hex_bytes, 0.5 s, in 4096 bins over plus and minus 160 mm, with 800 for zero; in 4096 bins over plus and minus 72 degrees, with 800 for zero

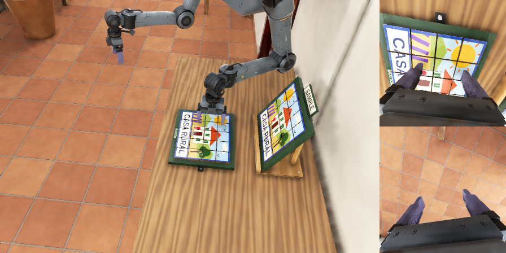R -349 931 1449, 0 100 0, 41 0 -91, 94. L 125 979 1025, 0 100 0, 99 0 -13, 94. Base. Camera 1873, 2 71 71, 100 -3 0

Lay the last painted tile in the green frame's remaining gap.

8008008008008008000009396D274D7FE7FA930000800800800
